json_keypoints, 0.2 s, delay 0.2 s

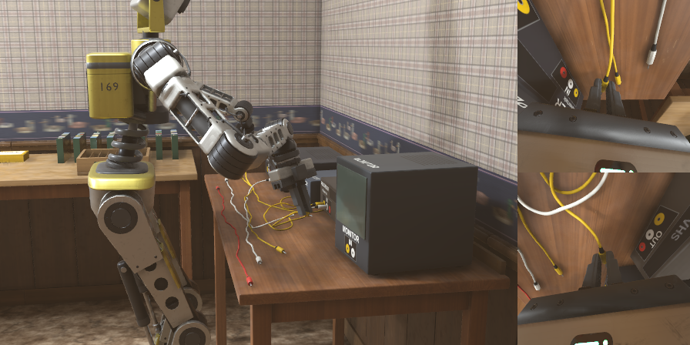R 406 -211 76, 28 -22 -93, 90 39 18, 11. L 382 509 65, 14 31 -94, -92 39 -1, 10. Base. Camera 9 -1716 489, 18 96 -20, 98 -18 -1
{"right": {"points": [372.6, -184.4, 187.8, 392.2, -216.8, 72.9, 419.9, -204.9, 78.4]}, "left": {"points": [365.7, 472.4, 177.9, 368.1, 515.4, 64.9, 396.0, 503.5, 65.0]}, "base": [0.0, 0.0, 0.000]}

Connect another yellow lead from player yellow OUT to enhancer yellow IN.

{"right": {"points": [364.5, -99.0, 190.2, 399.3, -117.5, 76.5, 414.2, -104.8, 80.7]}, "left": {"points": [349.3, 444.0, 189.6, 365.9, 483.1, 76.9, 381.2, 470.3, 76.4]}}
